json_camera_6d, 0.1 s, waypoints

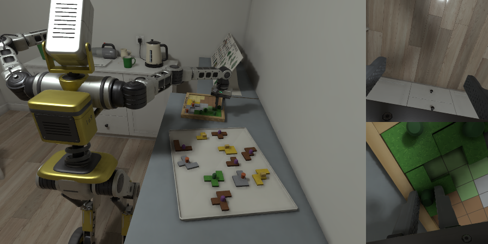R 214 -89 1281, -4 84 54, -93 -23 28, 22. L -625 -305 1257, -4 84 54, -99 -9 5, 110. Base. Camera 644, 4 -84 -54
{"right": {"position": [0.214, -0.089, 1.281], "rotation": [-0.359, 0.492, -0.793, -0.932, -0.228, 0.280], "gripper": 0.022}, "left": {"position": [-0.625, -0.305, 1.257], "rotation": [-0.091, 0.535, -0.840, -0.995, -0.086, 0.053], "gripper": 0.110}, "base": [0.000, 0.000, 0.000]}

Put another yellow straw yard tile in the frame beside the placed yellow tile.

{"right": {"position": [0.216, -0.108, 1.268], "rotation": [-0.358, 0.493, -0.793, -0.933, -0.226, 0.281], "gripper": 0.022}, "left": {"position": [-0.625, -0.305, 1.257], "rotation": [-0.091, 0.535, -0.840, -0.995, -0.086, 0.053], "gripper": 0.110}, "base": [0.000, 0.000, 0.001]}
